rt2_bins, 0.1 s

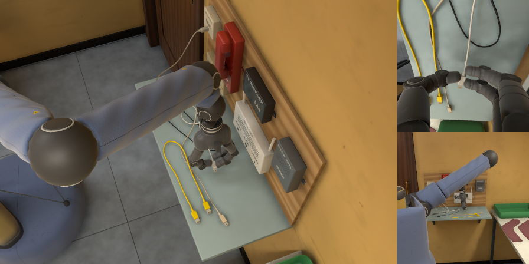R 421 -801 36, -5 -11 -99, 88 -48 1, 6, tips 0 -15 159, 15 13 159, -15 13 160. Base. Camera -102 -1177 1238, 41 34 -85, 64 -77 0

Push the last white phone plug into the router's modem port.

0 128 128 128 128 128 128 255 128 128 128 128 128 128 128 128 128 128 128 128
